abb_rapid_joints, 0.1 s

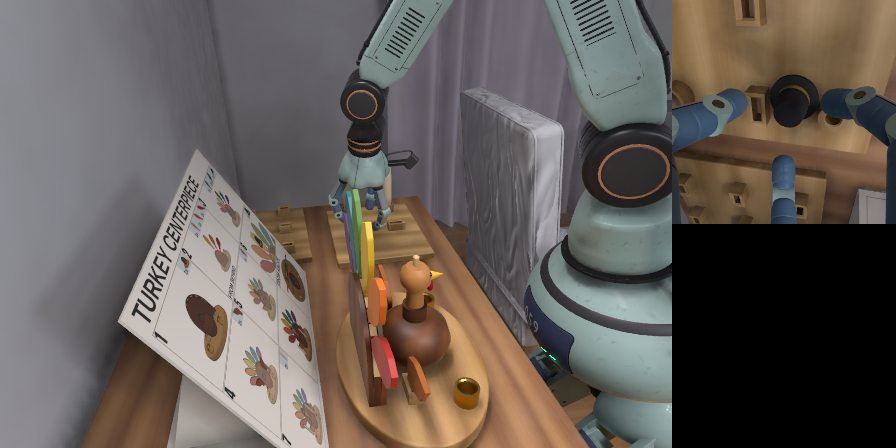R joints 29 11 126 -12 28 -79, 308 -230 74, 1 -21 -98, 49 85 -18, 57, tips 0 -36 147, 31 18 147, -32 18 146. Torso joints 202. Base. Camera 427 559 481, -7 -88 -47, -99 11 -6
MoveAbsJ [28.7,10.7,126.2,-11.7,28.4,-78.5], vmax, fine, tool0;
g_MoveTo 56.7;
Set_thumb [0.0,-36.2,146.9];
Set_index [31.4,18.2,146.6];
Set_middle [-31.8,17.9,146.4];
Set_torso [202.1];
Set_base [0.0,0.0,0.0];

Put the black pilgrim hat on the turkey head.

MoveAbsJ [30.7,13.0,124.3,-4.2,29.4,-83.4], vmax, fine, tool0;
g_MoveTo 44.0;
Set_thumb [0.0,-26.2,147.0];
Set_index [23.9,13.7,146.6];
Set_middle [-24.3,14.4,146.4];
Set_base [0.0,-0.1,0.0];
